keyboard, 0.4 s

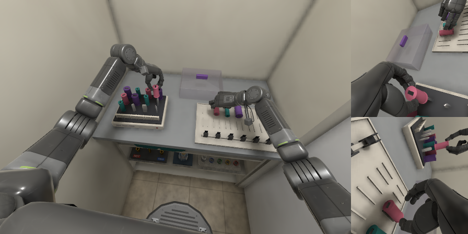R 229 566 524, 7 84 54, -99 0 13, 38, tips 15 20 124, 24 73 125, 7 73 125, -10 40 66, -21 39 60. L -97 467 564, 0 100 0, -77 0 -64, 24, tips 14 -25 124, 24 -64 125, 6 -64 125, -10 -43 56, -22 -42 51. Base. Head 9 51. Camera 643, 0 78 62, 100 0 0

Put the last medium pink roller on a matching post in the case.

R> f37 w8 x1 L> d2 f13 k1 q2 x15
